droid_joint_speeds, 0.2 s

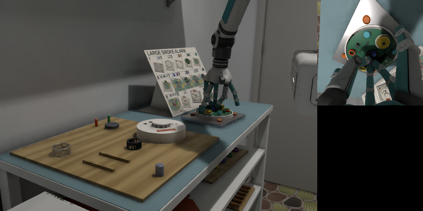R joints 54 50 91 3 35 -21, 418 -485 59, 7 -5 -100, 81 -59 9, 6, tips 0 -9 147, 90 -29 145, 7 9 146, -7 9 146, -90 -29 145. Torso joints 753. Base. Camera 187 655 326, 38 -90 -23, -92 -39 0

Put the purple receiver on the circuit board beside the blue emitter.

[-0.02, -0.01, 0.03, 0.00, -0.02, 0.02, 1.00, 0.000, 0.000, 0.000, 0.000, 0.000, 0.000, 0.000, 0.000, 0.000, 0.000, 0.000, 0.000, 0.000, 0.000, 0.000, 0.000, 0.000, 0.000, 0.00]
